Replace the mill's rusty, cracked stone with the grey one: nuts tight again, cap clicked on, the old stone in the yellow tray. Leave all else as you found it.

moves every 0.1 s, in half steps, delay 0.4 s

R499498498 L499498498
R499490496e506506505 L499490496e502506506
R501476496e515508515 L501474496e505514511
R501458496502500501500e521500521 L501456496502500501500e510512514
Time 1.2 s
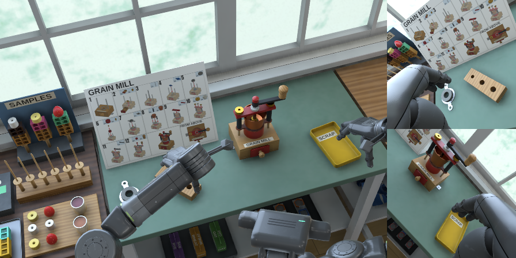C550 R596777456500600500449500586096t515488623i521606624m504606625r487607622l472604602e651747372 L477781442500600500551500414096t515512623i521394624m504394625r487393622l472396602e429751370

R501446496e519486524 L501446496e516502512
R499440496e515476525 L499442496e520496511
R498446499e511470524 L498448499e522494510
R494452502499500498500e508468521 L496456501e522494510
R494466502e507472517 L496470501498500499500e520504511
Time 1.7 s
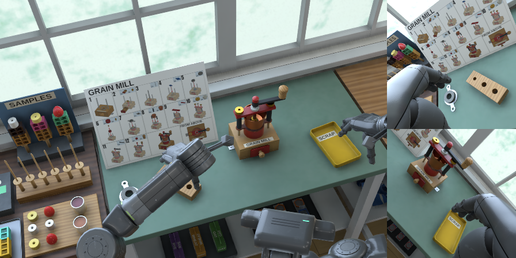C550 R597770455499600501449499586096t515488623i521606624m504606625r487607622l472604602e655747376 L477773441499600501551501414096t515512623i521394624m504394625r487393622l472396602e431752373

R494482502e505482511 L497486503e520518511
R496494501 L497498503e513518509
R498500501 Le506514505
R498498499498500501500
hold
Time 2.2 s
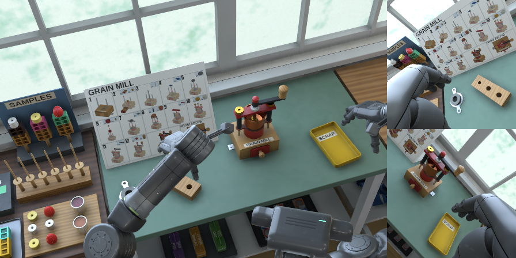C550 R596760455500600500449500586096t515488623i521606624m504606625r487607622l472604602e657740380 L477763441500600500551500414096t515512623i521394624m504394625r487393622l472396602e436753375

R499496498500500500500
B501499499
B507494493
L499498498 B516485484
B527474474
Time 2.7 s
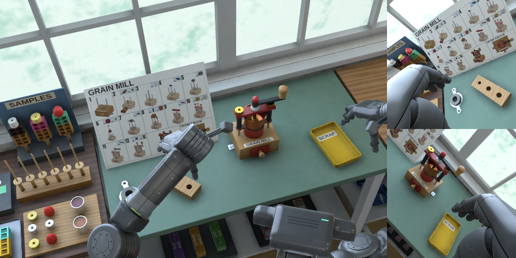C550 R596760456500600500448500586096t515488623i521606624m504606625r487607622l472604602e657740381 L476764442500600500551500414096t515512623i521394624m504394625r487393622l472396602e437754375

B536465466
B542459460
B545455456
B546455455
B545456456
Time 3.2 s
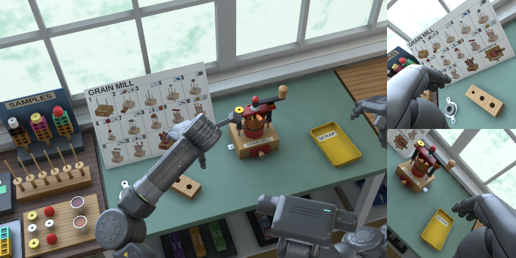C550 R607760463500600500454500589096t515488623i521606624m504606625r487607622l472604602e663740386 L487763457500600500545500411096t515512623i521394624m504394625r487393622l472396602e443754395

B540461461
B533467468
B525475475
B515485485
hold
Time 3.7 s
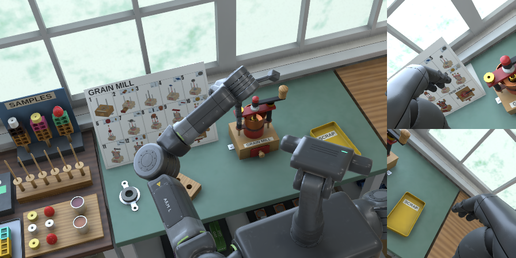C550 R636761483500600500468500595096t515488623i521606624m504606625r487607622l472604602e679740396 L516764496500600499531500405096t515512623i521394624m504394625r487393622l472396602e463754439

hold
L494496493
hold
hold
hold
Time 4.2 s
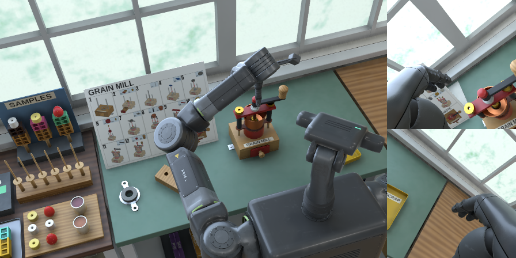C550 R646760487500600500473500596096t515488623i521606624m504606625r487607622l472604602e684740398 L526763505500600500527500404096t515512623i521394624m504394625r487393622l472396602e470754452

hold
hold
hold
hold
hold
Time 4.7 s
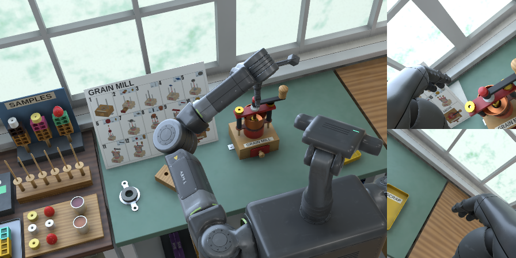C550 R646760487500600500473500596096t515488623i521606624m504606625r487607622l472604602e684740398 L527764505500600500527500404096t515512623i521394624m504394625r487393622l472396602e470754452

hold
R495500506501498502500
R491504511500498506500e507522519
R487508520499496511500e511538532
R481510528499492513500e511544545
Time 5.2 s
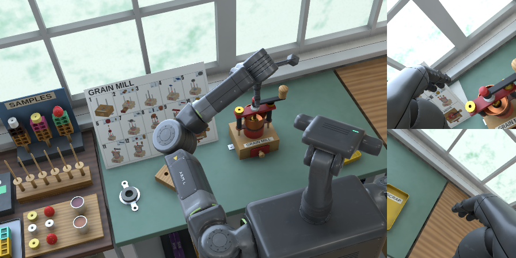C550 R646760487500600500473500596096t515488623i521606624m504606625r487607622l472604602e684740399 L526763505500600500527500404096t515512623i521394624m504394625r487393622l472396602e470754452

R471514536500490515500e508552558
R460512543500488515500e504554572
R447512549498484515500e497550584
R434506552498482513500e490546596
R420500554498480509500e479538606
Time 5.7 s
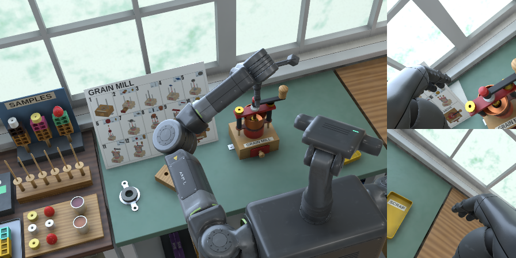C550 R642763493491600500468497595096t515488623i521606624m504606625r487607622l472604602e686749408 L526763505500600500527500404096t515512623i521394624m504394625r487393622l472396602e470754452

R409492553500478506500e468528611
R401486547501476502500e459514610
R394476543501476498500e450498608
R390468536504476493500e443482600
R391464527505478490500e439474591
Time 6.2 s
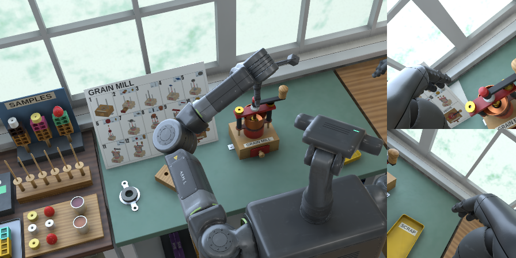C550 R624764506481598495454495588096t515488623i521606624m504606625r487607622l472604602e682760433 L526764505500600500527500404096t515512623i521394624m504394625r487393622l472396602e470754452

R397460517507480488500e439462576
R409462510506482486500e441460563
R420462502509486487500e445462553
R434468501507490488500e450464537
R445472497507492490500e458466529
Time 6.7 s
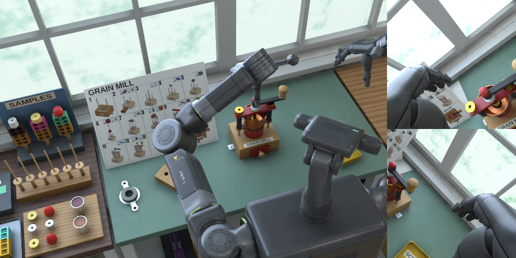C550 R598757515488599494436497577096t515488623i521606624m504606625r487607622l472604602e667755458 L526764506500600500527500404096t515512623i521394624m504394625r487393622l472396602e470754452

R462480497506494492500e470476519
R478486496e484484509
R491492496501498498500e493494504
hold
R499498498500500500500
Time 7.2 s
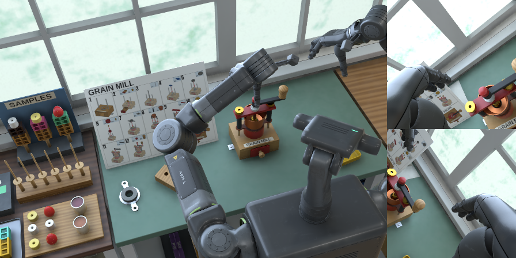C550 R583750517499600499429500571096t515488623i521606624m504606625r487607622l472604602e656746468 L526764505500600500527500404096t515512623i521394624m504394625r487393622l472396602e470754452

hold
hold
hold
hold
R496496493
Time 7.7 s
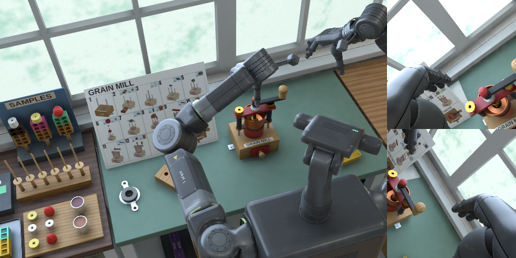C550 R582750517500600500429500570096t515488623i521606624m504606625r487607622l472604602e655745468 L526764505500600500527500404096t515512623i521394624m504394625r487393622l472396602e470754452

R496494493
hold
hold
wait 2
Li501500500r500507501l500501501
Li502500500m501500500r500533498l502518507
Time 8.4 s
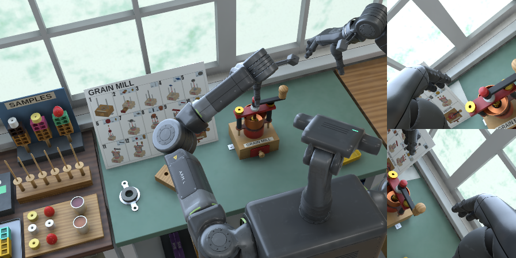C550 R581749516500600500429500570096t515488623i521606624m504606625r487607622l472604602e654745468 L526764505500600500527500404096t515512623i521394624m504394625r487393622l472396602e470754452

Li502500500m502500500r502561474l505549500
Lr502555453l507563474
Lr504531452l505544454
Lr502506471
Lr500501491l501501482
Lr500500494l501500493
Ll501500496
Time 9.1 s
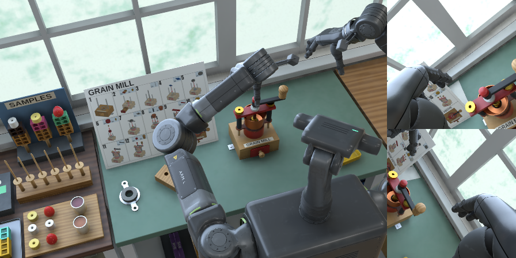C550 R581749516500600500429500570096t515488623i521606624m504606625r487607622l472604602e654745468 L526764505500600500527500404096t515512623i523394624m506394625r490459579l478461581e470754452

Ri501500500r500494501l500499500 Lr500500498l500499497
Ri502500500m501500500r500467498l502482507 Lr500500499
Rm502500500r502438474l505451500
Ri502500500m502500500r502444453l507437475
Rr503469452l505456455
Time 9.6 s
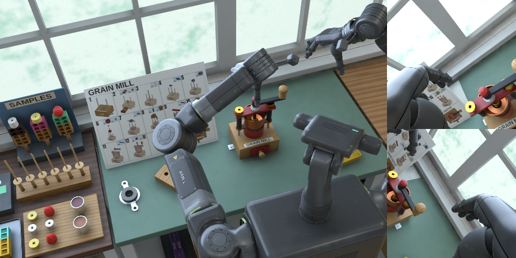C550 R581749516500600500429500570096t515488623i521606624m504606625r487606622l472604602e654745468 L526764505500600500527500404096t515512623i523394624m506394625r490460566l479461560e470754452

Rl503483458
Rl500499479
Rl501500496
R496500499500496500500t500505501i500492501m500495500r500500496l501501498 L500498500t500495501i501508501m500505500
R486504502500490500500t500510501i500486501m500489500 L502500506500504500500t500490501i501514501m500511500e500494500
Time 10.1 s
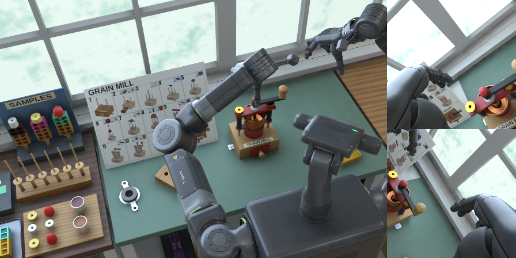C550 R581749516500600500429500570096t515488623i524605624m506606625r490540572l478538567e654745468 L526764505500600500527500404096t515512623i523394624m506394625r490460566l479461560e470754452

R476510505500480500500t500511501i500486501m500488500l500501498 L503502512500506500500t500489501i500514501m500512500e499486498
R465514508500472500500t500513500i500489500m500488500 L504502515500506500500t500487500i500512500m500512500e499486498
R459516510502466499500t500512500i500489500m500488500 L504500515502506499500t500488500i500511500m500512500e502488499
R458522512500464500500t500513500i500490500m500488500 L506506515500506500500t500487500i500511500m500512500e502490499
R458522512500462500500t500506500i500496500m500490500 L507506517502508499500t500487500i500511500m500512500e499488498
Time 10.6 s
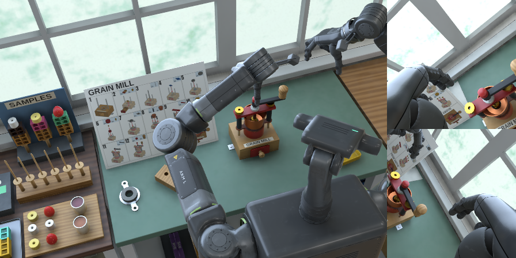C550 R579751517500600500424500565083t515497624i524592626m506597625r490540567l479539560e653746470 L527764507500600499524499403083t515503624i524407626m506403625r490460566l479461560e470753452

R458524512500462500500t500505500i500497500m500495500 L509510518502508499500t500488500i500505500m500512500e501482498
R459526510501462502500t500499500i500499500m501500500 L508514521500510500500i500505500m500505500e499482496
R459526510502462501500t500508499i500495499m500497499r500501498l500500499 L507512523500510500500t500498500i500503500m500505500e501484498
R462532511502462499500t500501500i500499500m500498500r500501499l501500500 L506516519499510498500t500502500i500501500m501500500
R463532511500462500500t500506500i500497500m500497500 L506518513501510498500t500495499i500504499m500505499r500500499l500500499
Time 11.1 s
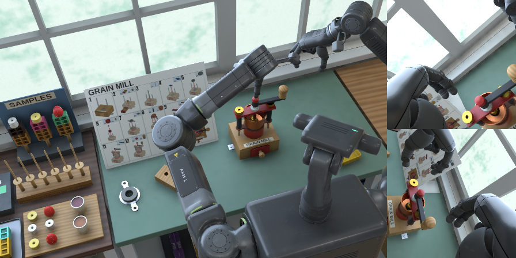C550 R569756521500600499407501538055t515511624i524581626m506581625r490540567l479539560e645748475 L529766512500600500518500402047t515484624i524423626m506422625r490460566l479461560e470750451

R465534508500462500500t500499500i500501500m500500501 L505524509502508499500t500499500i500501500m500501500r500501500l501500500
R469536507500462500500i500501500 L505524509502508499500t500496500i500503500m500502500r500500499
R473538506500464500500m500501500 L504522507500508500500t500501500i500499500m500499500r500500501
R478540504500466500500 L502520506500508500500
R486538502502468499500 L501516504500508500500t500501500
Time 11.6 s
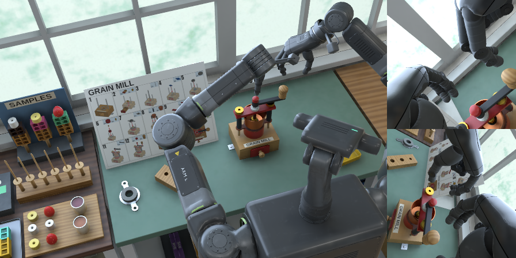C550 R560765524500600500400500505047t515516624i524578625m506579625r490541566l479539560e634753481 L531771517500600500510500401037t515479624i524428625m506427625r490460566l479461559e470750451

R492528500502476499500 L500514500500506500500
R495516497500484500500 L499514498500504500500
R499506496 L499514498502504499500
L499510498502504499500
hold
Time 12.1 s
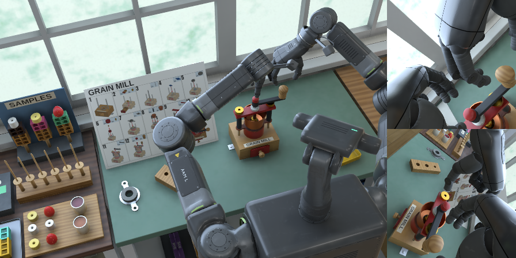C550 R555775526500600500403500476050t515514624i524579625m506580625r490541566l479539560e626757484 L532777519500600499503499400038t515480624i524427625m506427625r490460566l479461560e470753452

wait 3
L497498497
L496496495
L496496495
hold
hold
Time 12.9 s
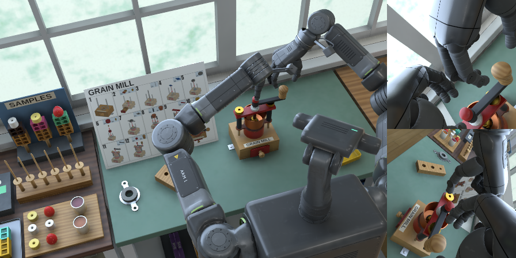C550 R555776526500600500404500473050t515514624i524579625m506580625r490541566l479539560e626758484 L532779519500600500501500400038t515480624i524427625m506427625r490460566l479461560e469755452

hold
R497512497t500505501i500495500m500495500 L499512498t500495500i500504500m500504500
R495526497e506508498 L502526499
R497538497t500505500i500495500m500495500 L500538500i500504500m500504500
R498534499t500505500i500495500m500495500 L499538498t500497500i500504500m500504500
R499526496t500505500i500495500m500495500 L499528496t500497500i500504500m500504500
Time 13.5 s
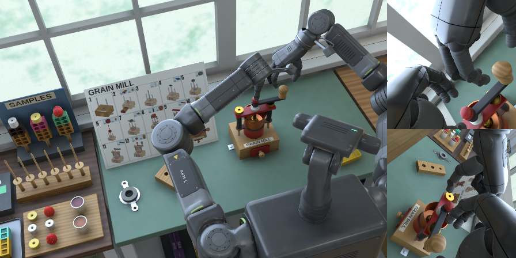C550 R555776526500600500404500473048t515515624i524578625m506579625r490541566l479539560e626758484 L532779519500600500501500400037t515479624i524427625m506427625r490460566l479461560e469755451

R497512497i500495500m500495500 L499514496t500497500i500504500m500504500
R499502496t500504500i500495500m500495500 Lt500497500i500504500m500504500
Rt500505500i500495500m500495500 Lt500496500i500504500m500504500
Rt500505500i500495500m500495500 Li500504500m500504500
Rt500501500i500494500m500495500 Lt499496500i500504500m500504500
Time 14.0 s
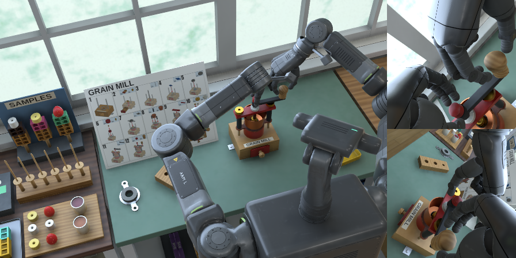C550 R555784526500600500404500473032t515523625i524570625m506570625r490541566l479539560e628762484 L532787519500600500501500400024t515473624i524434625m506434625r490460566l479461560e468760451

Rt500507498i499496499m500497499 Lt499496500i500505500m500504500
Rt501520494i498491497m500492496r500500498l500500498 Lt500495499i499502499m500502499r500500499
Rt503533488i498486495m499487494r500500497 Lt502483494i498508497m500507496r500500497l500500498
Rt504535486i498484494m499485493l500500497 Lt503471487i497513494m499513493l500500497
Ri498483494m499484493r500500497 Lt504469486i498516494m499515493r500500497
R497498497i497483494r500500497l501501498 Li498517494m499515493r500500497l501500497
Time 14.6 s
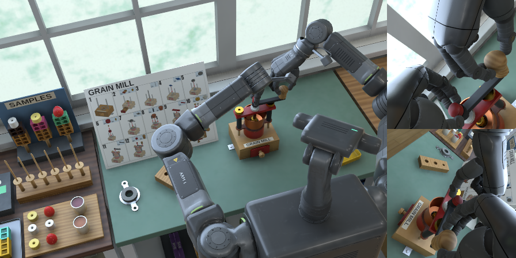C550 R555784526500600500404500473025t515525625i524565626m506565626r490541566l479539560e628762484 L532788519500600500501500400016t515469625i524439626m506439626r490460566l479461560e468760451

Rl501501498 L498492499t503471487r500500497
Rr500500497l501501498 L498488499r500500497l501499498
L499484496i496515494m501515493r500500497l500500498
Rr500501497l500500498 L499486496t502478492i497511496m501512495l500500498
L499484498t502481493i497510496m501511495r500499497l500500498
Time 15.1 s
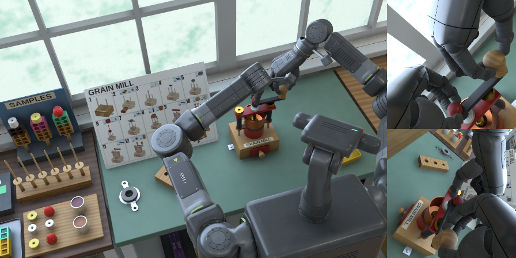C550 R555784526500600500404500474022t515528624i524564625m505564625r490540562l479540556e628762484 L532788519500600500501500400011t515466623i525441625m505439624r490460562l479461556e468760451

Rr500501497l500500498 L498486499i497511496l500499498
hold
L497496497
Rr500501499l500501499 Lt503478491r499499499l500499499
hold
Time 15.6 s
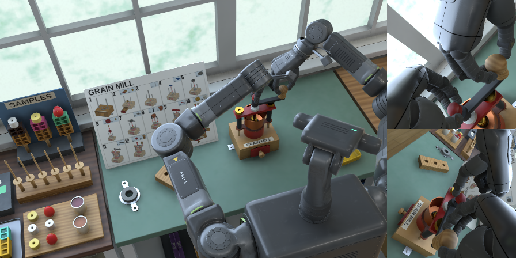C550 R555784526500600500404500473022t515528624i524564625m505565625r490541558l479541553e628762484 L532785519500600500501500400012t515467624i525440625m506439625r491460558l479460553e469759452

L499496498i497512495m500512495
R499498496499500504500t503531488m500485494r499501499 L499486498r500498499
R499498496500500508500 L499476496t503478492
R499494496500500508500t502530489i497484495m500486494 L499480496
R497488497
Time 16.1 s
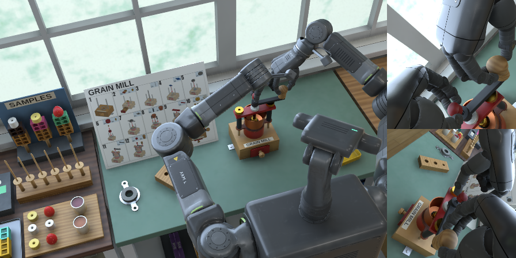C550 R555784526500600500404500473022t515528624i524564625m505565625r490542556l478542551e628762484 L532784519500600500501500400012t515466624i524440625m506439625r490459556l478459551e469758452

R497486497t502529490i498484495
R497486497 Lt504476491
R497490497
hold
hold
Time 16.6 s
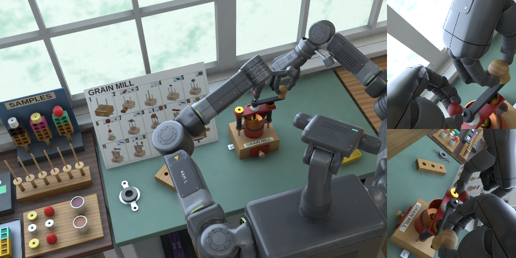C550 R555784526495600500404495473022t515528624i523565626m506565625r489543556l478542551e629763483 L532781519500600500501500400012t515467624i524440625m507440625r490457556l478459551e469757452

R499496496 Lt503475490i498513495m499512494
hold
R497494497499500498500 L494492495
R495490497496500495500 L489482491e493486496
R495484497496500495500 L477482479
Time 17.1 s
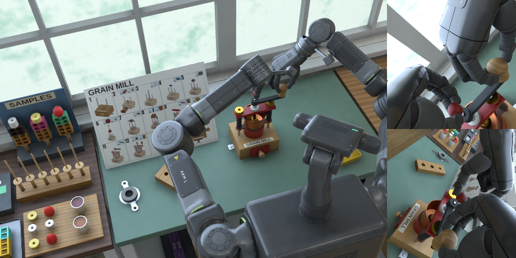C550 R554783526495600500404496474022t515528624i525564626m506565625r489543556l478542551e628762484 L532781519500600500501500400012t516467624i524440625m507440625r490457556l478459551e469757452

R497480497 L458492464
R497478497 L441516448
R497476497t504529489i497485494m500487494 L431534441
R499470498 L429554441
R499464498500498500500 L434566446498500499500
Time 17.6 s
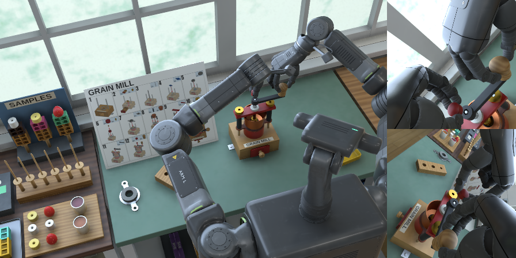C550 R554781526498600498404498474022t515528624i525564626m506565625r489543556l478542551e626760484 L529779517500600501501501400012t515467624i524440625m506440625r490457556l478459551e464756449

R501466489500496500500 L442578450e435546448
R502476479500494500500 L450584456e444546450
R506502463500490500500 L458590462t504475490i497513495m499513494e453548451
R508536448500486500500 L466596468e464552454
R509568437500482500500 L471602473e471552456
